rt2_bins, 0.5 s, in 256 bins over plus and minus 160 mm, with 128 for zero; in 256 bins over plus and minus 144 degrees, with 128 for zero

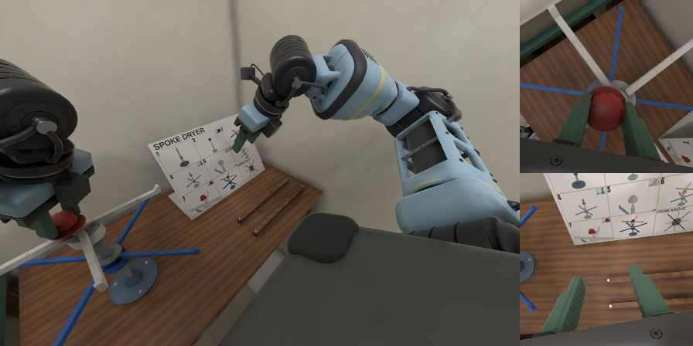R 469 -348 1084, 54 5 -84, 9 -100 0, 51. L 555 13 1054, 32 27 -91, 65 -76 0, 34. Base. Head -50 38. Camera 179 -66 1297, 51 -60 -61, -76 -65 0

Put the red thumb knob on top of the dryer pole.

0 128 128 128 128 128 128 138 144 124 122 128 128 128 204 128 128 128 128 128
